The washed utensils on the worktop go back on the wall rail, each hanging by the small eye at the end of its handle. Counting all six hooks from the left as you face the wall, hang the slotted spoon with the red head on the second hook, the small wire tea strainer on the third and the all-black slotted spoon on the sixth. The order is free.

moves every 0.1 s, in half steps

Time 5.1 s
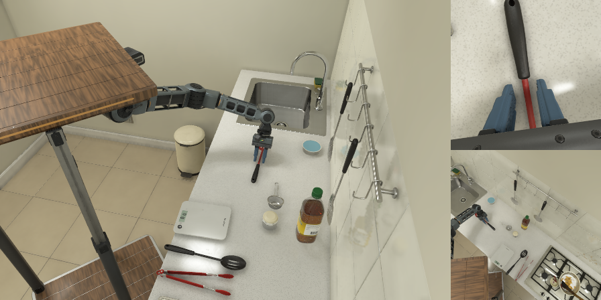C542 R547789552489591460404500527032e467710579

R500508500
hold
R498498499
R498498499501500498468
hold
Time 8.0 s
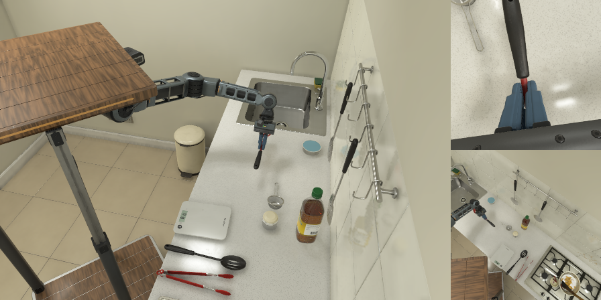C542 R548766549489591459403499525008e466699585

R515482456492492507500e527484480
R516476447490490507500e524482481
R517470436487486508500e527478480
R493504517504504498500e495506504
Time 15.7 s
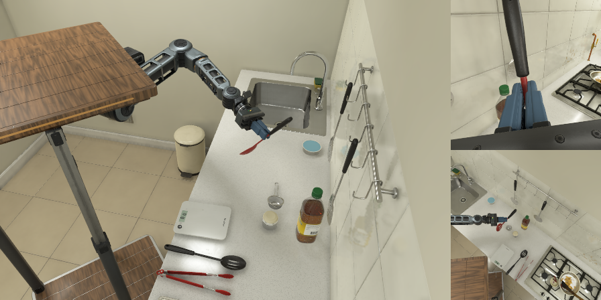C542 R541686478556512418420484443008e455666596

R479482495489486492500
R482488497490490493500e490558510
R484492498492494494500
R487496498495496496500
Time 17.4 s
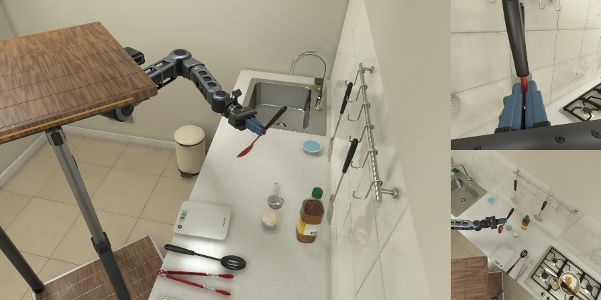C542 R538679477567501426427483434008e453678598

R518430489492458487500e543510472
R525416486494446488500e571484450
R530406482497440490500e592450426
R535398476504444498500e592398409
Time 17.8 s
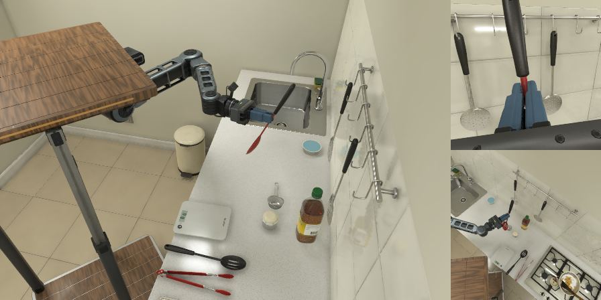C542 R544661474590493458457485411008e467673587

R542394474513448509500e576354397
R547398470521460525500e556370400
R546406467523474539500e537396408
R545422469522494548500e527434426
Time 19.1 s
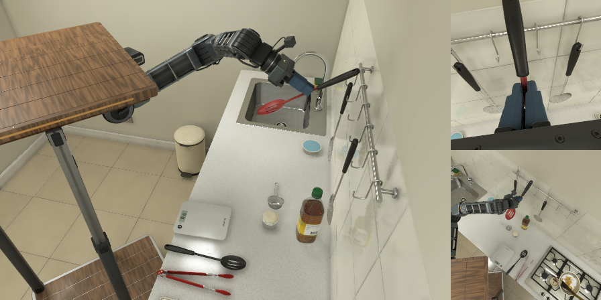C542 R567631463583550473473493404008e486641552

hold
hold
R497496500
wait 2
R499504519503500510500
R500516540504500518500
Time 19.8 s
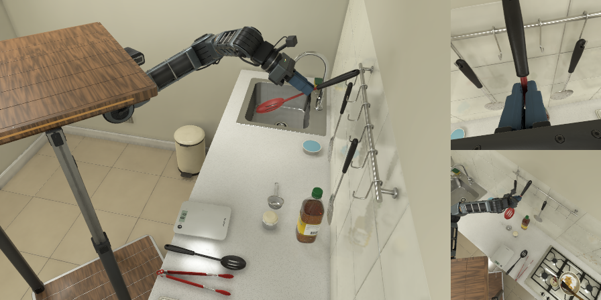C542 R568632466580554474473493404008e486641552

R502524548507500525500
R502532548509500529500
R500538537508500530500
R499542529507500528500
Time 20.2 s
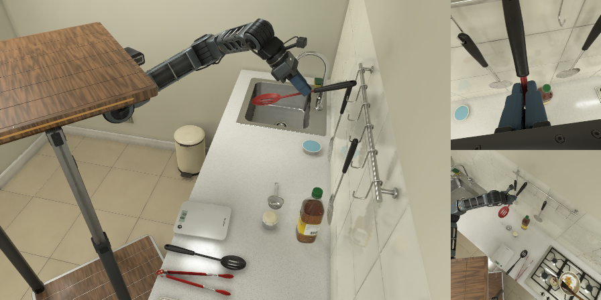C542 R568641475566571477474492404008e485642554

R497534515506500519500
R496522505
R497514500500500503500
R497512500500500503500
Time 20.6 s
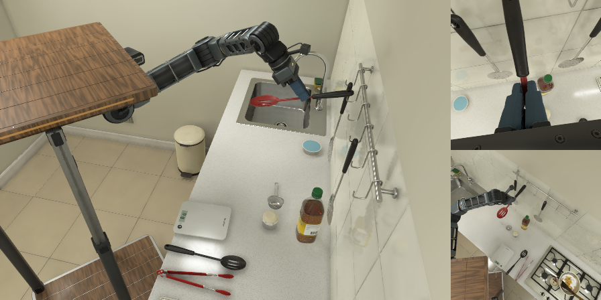C542 R568646477561576478475492404008e486644553

R496510499502500504500
R496510499502500504500
R496514499502500507500
R497516500501500508500
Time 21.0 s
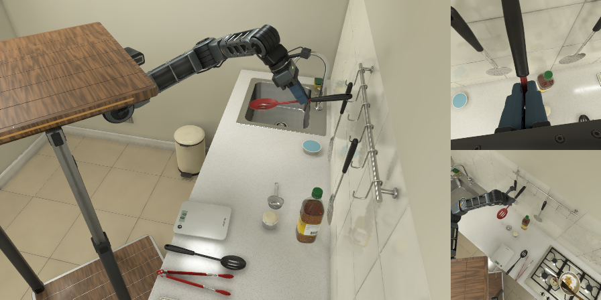C542 R568649477559578479475493403008e487645553

R497514498e499502502
R497514498
R496512499500500497500
R497514500500500497500
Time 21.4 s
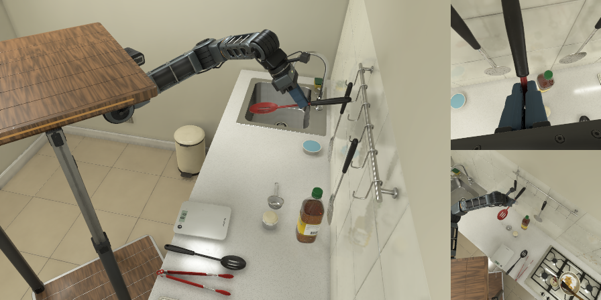C542 R568653477560577478475492404008e486647555

R497510500
hold
hold
R507520498497498490500
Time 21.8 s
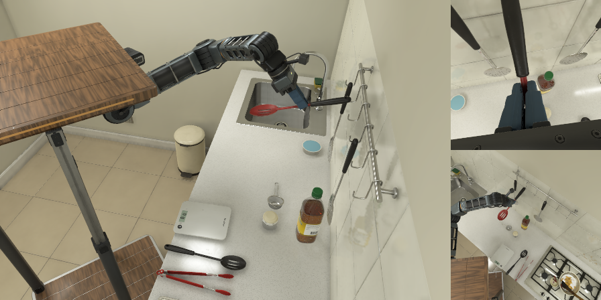C542 R568654477562575478475493404008e486648556

R515540496495498474500
R522546497492500464500
R525544493492500464500
R532544491490500463500
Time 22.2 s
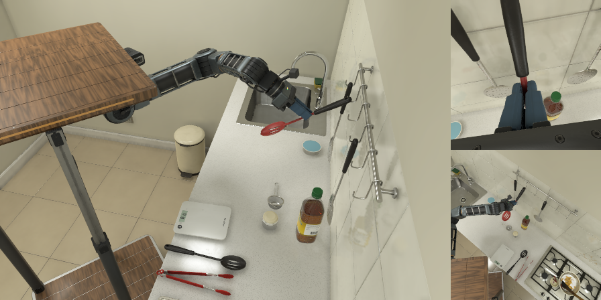C542 R574664476581553474473494404008e485661563

R535542489490500460500
R538536488490500460500
R541532488491500458500
R545528486489500457500
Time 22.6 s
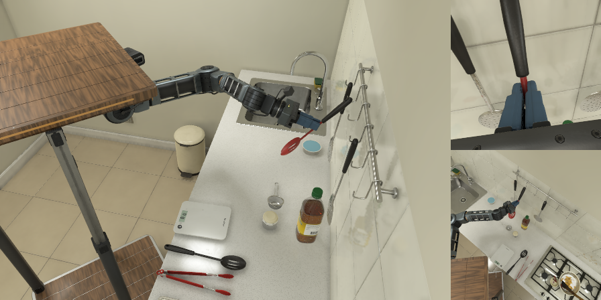C542 R584672474593522471471496404008e486680565

R546522484489500457500
R549516484490500456500
R551512485490500456500
R547504487489500457500
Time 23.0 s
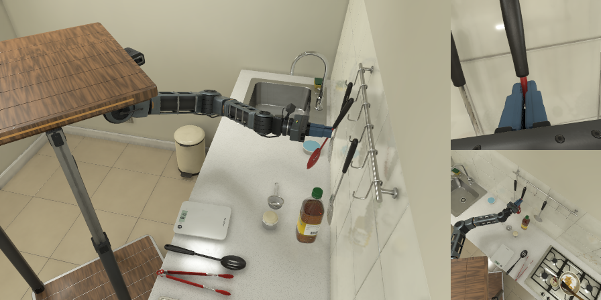C542 R596676471595489470470498405008e486704557

R537502490492500464500
R519502494495500479500
R504500498499500492500
hold
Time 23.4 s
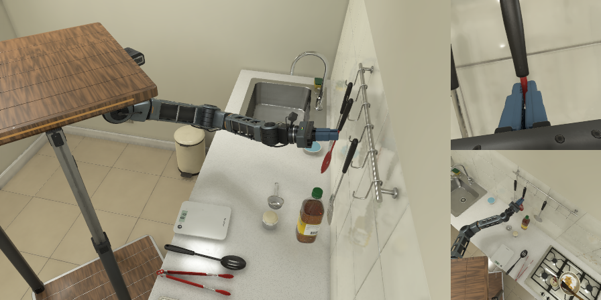C542 R600677470593476471470500405008e485717548

hold
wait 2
R497494500500500500540
R497494500500500500540
R498496499500500500540
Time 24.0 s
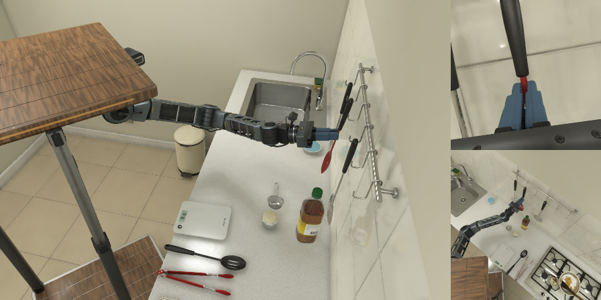C542 R600677470593476471470500405008e485717548

R498496499498500499540
R496496499498500499540
R496498499500500500500
hold
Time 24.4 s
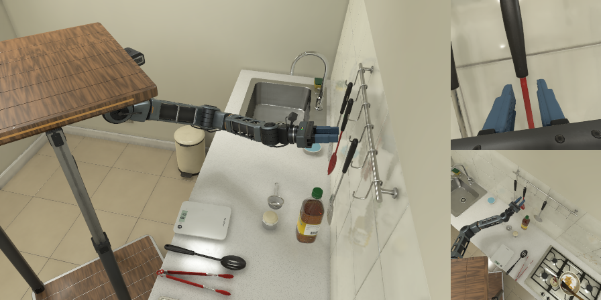C542 R600677470593476471470499405037e485717547

hold
hold
hold
hold
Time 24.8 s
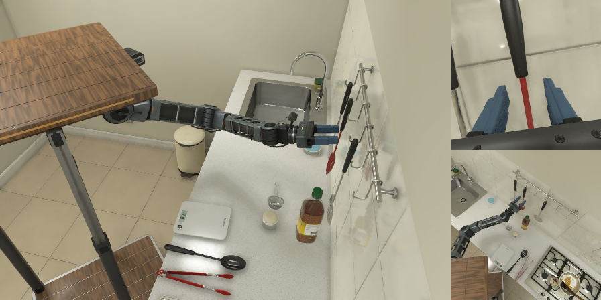C542 R600677470593476471470499405050e485717547

hold
R496496499
R485502507
R474512515502500501500
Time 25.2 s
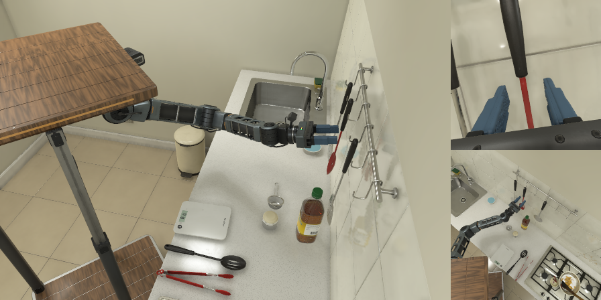C542 R599678470593476471470499405050e484718548

R463536530505504511500
R455562541509510522500
R457576545514518535500
R462582539516524549500
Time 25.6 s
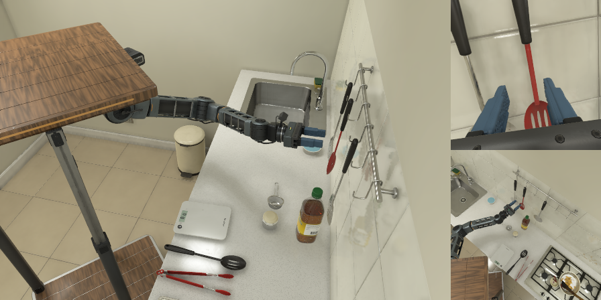C542 R590690478593492463463500407050e478713565

R465590541515518561500
R463598547515508568500
R467596552508488568500
R469590552499466562500
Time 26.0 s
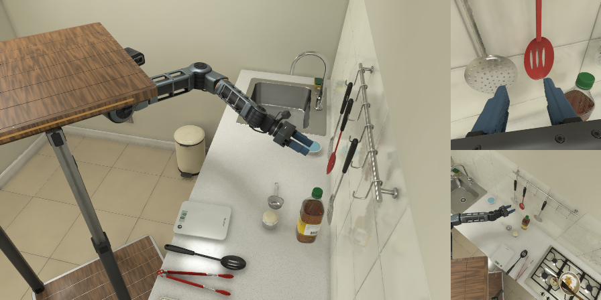C542 R583711488584537460461488409050e476682579

R470588545496454556500
R470586540492448551500
R473582537490442545500
R474580533488438541500
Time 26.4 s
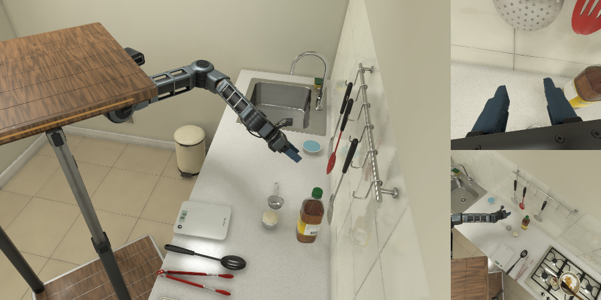C542 R577730498574566487506474404050e479681575

R474576528487436538500
R475572524488436533500
R475570521489434532500
R474570518491432533500
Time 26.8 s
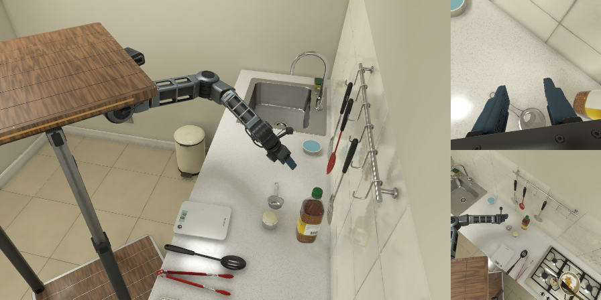C542 R571748504554584511557474422050e484690566

R478566513492432531500e531534438
R477564511495432531500e527532436
R477562508498434526500e527532433
R479558505502440524500
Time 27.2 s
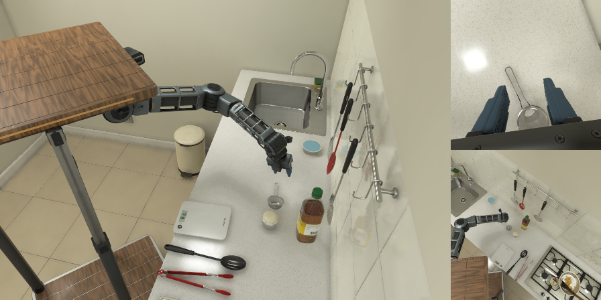C542 R567763506523594527592488462050e490697553

R485556504504454518500
R489554502506472512500
R493542500505486506500
R496526499503494502500
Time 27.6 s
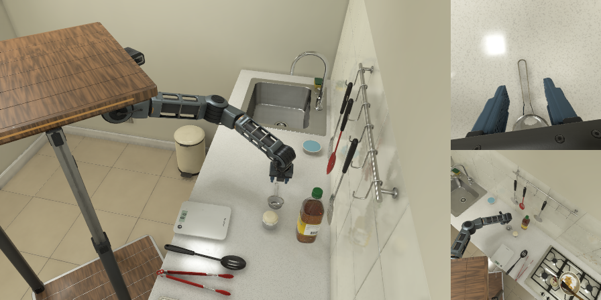C542 R564775507505594534599500486050e492704542

R497510500
hold
hold
R493518492500504500486
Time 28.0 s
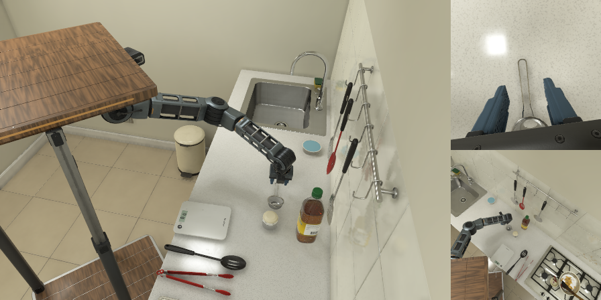C542 R564777507505594534599500487050e492705541

R489542485500506500500
R489552487500506500500
R494548498500504500500e495522489
R495536504500502500500e496512495
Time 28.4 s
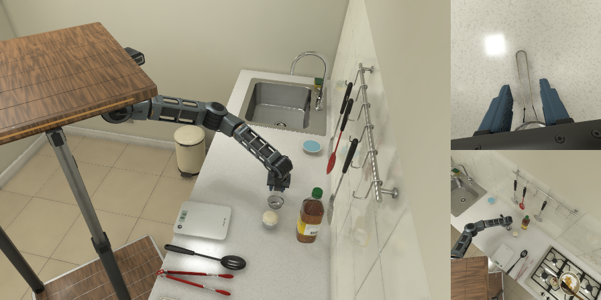C542 R562788505505594534599500483036e491710539

R498520506
hold
hold
R498496499500500500464
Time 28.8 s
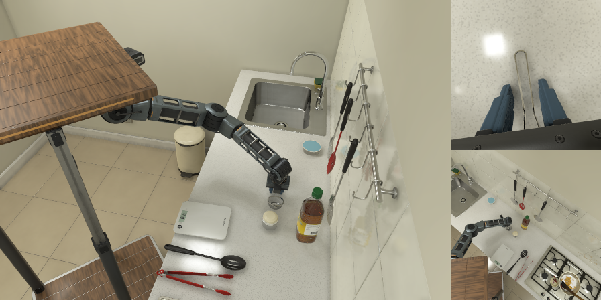C542 R562791505506594534599500483036e491711539

hold
hold
hold
hold
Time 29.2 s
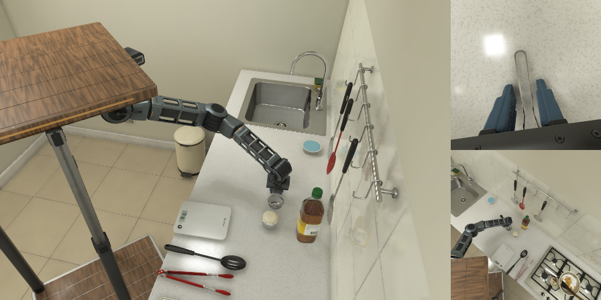C542 R563791505506594534599500483027e491711538

hold
hold
hold
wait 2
R498482499
